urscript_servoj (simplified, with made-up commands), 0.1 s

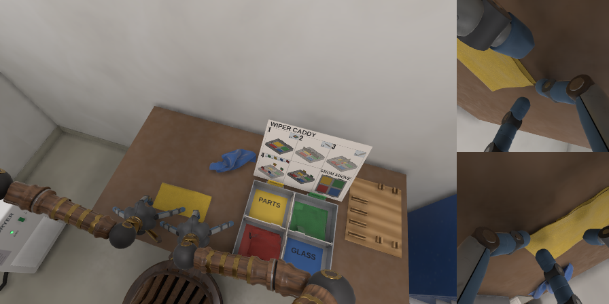R joints 53 54 -145 119 -6 -70 89, 435 -65 35, 52 17 -84, 80 26 54, 18, tips 0 -19 179, 146 0 158, 0 19 179, -144 0 160. L joints 57 51 -145 119 -4 -89 114, 428 156 34, 52 17 -84, -80 -25 -55, 18, tips 0 19 179, 146 0 157, 0 -19 179, -146 0 157. Torso joints 590. Base. Camera 257 -259 1090, 45 15 -88, 31 -95 0
right: servoj([0.9228, 0.9353, -2.5283, 2.0835, -0.0993, -1.2174, 1.5476])
right: rq_move(232)
right: set_thumb([0.000, -0.019, 0.179])
right: set_index([0.146, 0.000, 0.158])
right: set_middle([0.000, 0.019, 0.179])
right: set_ring([-0.144, 0.000, 0.160])
left: servoj([0.9895, 0.8832, -2.5361, 2.0830, -0.0676, -1.5592, 1.9969])
left: rq_move(231)
left: set_thumb([0.000, 0.019, 0.179])
left: set_index([0.146, 0.000, 0.157])
left: set_middle([0.000, -0.019, 0.179])
left: set_ring([-0.146, 0.000, 0.157])
set_torso([0.590])
set_base([0.000, 0.000, 0.0000])

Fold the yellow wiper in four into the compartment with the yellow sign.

right: servoj([0.9211, 0.9442, -2.5164, 2.0997, -0.0667, -1.2236, 1.5357])
right: set_middle([0.001, 0.019, 0.178])
right: set_ring([-0.146, 0.000, 0.158])
left: servoj([1.0015, 0.8959, -2.5377, 2.1013, -0.0569, -1.5519, 1.9946])
left: set_index([0.145, 0.000, 0.157])
left: set_ring([-0.146, 0.000, 0.158])
set_base([0.000, 0.000, -0.0001])
